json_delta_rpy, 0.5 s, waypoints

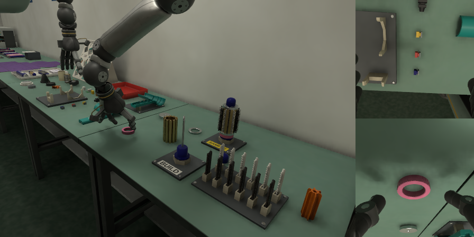R 392 7 43, 45 12 -88, -26 97 0, 71, tips 0 -45 144, 23 100 132, 0 44 146, -23 103 129. L 402 438 182, 0 0 -100, 0 -100 0, 126, tips 0 76 145, 23 -74 147, 0 -74 147, -23 -74 147. Base. Camera -47 -697 404, 67 64 -38, 70 -71 4

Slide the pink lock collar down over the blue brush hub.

{"right": {"position": {"x": -0.7, "y": -1.3, "z": -10.5}, "rotation": {"roll": 0.4, "pitch": 0.2, "yaw": 0.2}, "thumb": {"thumb_x": 0.0, "thumb_y": 0.8, "thumb_z": 0.0}, "index": {"index_x": 0.0, "index_y": 3.1, "index_z": -3.0}, "middle": {"middle_x": 0.0, "middle_y": 0.3, "middle_z": 0.0}, "ring": {"ring_x": 0.0, "ring_y": 0.1, "ring_z": -0.1}}, "left": {"position": {"x": -0.3, "y": 0.0, "z": 0.0}, "rotation": {"roll": 0.1, "pitch": 0.0, "yaw": 0.0}}, "base": {"forward": 0.0, "left": 0.1, "turn_left": 0.0}}
